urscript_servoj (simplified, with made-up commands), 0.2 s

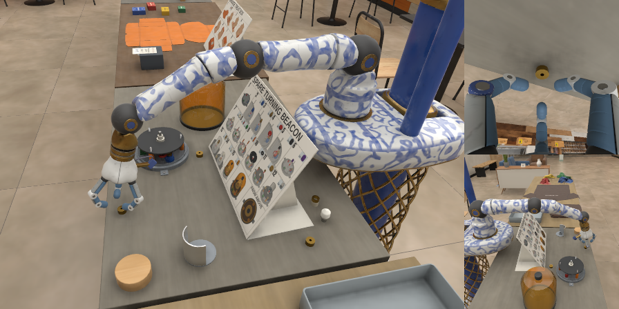R joints -2 81 22 36 -19 49 -73, 763 127 35, 26 13 -96, 5 99 15, 44, tips 0 -31 133, 26 15 132, -26 15 132. Torso joints 582. Base. Camera 635 848 722, -20 -77 -60, -97 23 4
servoj([-0.0332, 1.4194, 0.3769, 0.6242, -0.3345, 0.8575, -1.2689])
rq_move(176)
set_thumb([0.000, -0.031, 0.133])
set_index([0.026, 0.015, 0.132])
set_middle([-0.026, 0.015, 0.132])
set_torso([0.582])
set_base([0.000, 0.000, 0.0000])

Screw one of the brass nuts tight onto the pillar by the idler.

servoj([-0.0346, 1.4264, 0.3769, 0.6166, -0.3344, 0.8578, -1.2703])
set_middle([-0.025, 0.015, 0.132])
set_base([0.000, 0.000, -0.0002])
